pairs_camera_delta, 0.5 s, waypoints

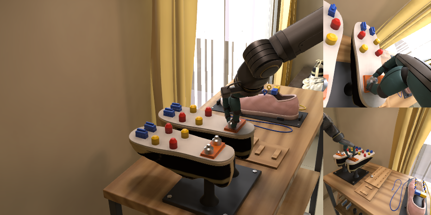R 174 35 927, 6 91 40, -27 -37 89, 7, tips 14 26 104, 13 54 106, 6 37 53. Base. Camera 612, -6 -91 -42

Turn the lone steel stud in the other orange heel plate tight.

position x=+2 y=-1 z=+2 rotation rx=+4.7 ry=+56.7 rz=+25.3 grip=-7 thumb thumb_x=+0 thumb_y=+3 thumb_z=-1 index index_x=+1 index_y=-6 index_z=-2 middle middle_x=+0 middle_y=+0 middle_z=+0 | base forward=+0 left=+0 turn_left=+0.0
